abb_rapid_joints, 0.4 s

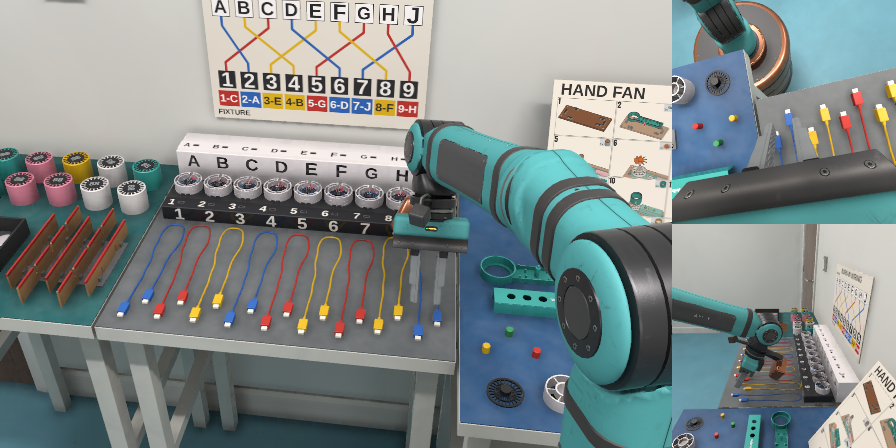R joints 19 2 110 8 94 16, 538 -135 868, -38 28 -88, 60 80 0, 24. Base. Camera -111 387 1607, 70 -39 -59, -49 -87 0
MoveAbsJ [19.4,2.1,110.0,8.1,94.5,16.4], vmax, fine, tool0;
g_MoveTo 23.8;
Set_base [0.0,0.0,0.0];

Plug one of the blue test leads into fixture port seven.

MoveAbsJ [18.6,2.9,114.2,8.5,89.4,16.4], vmax, fine, tool0;
Set_base [0.1,-0.2,0.0];
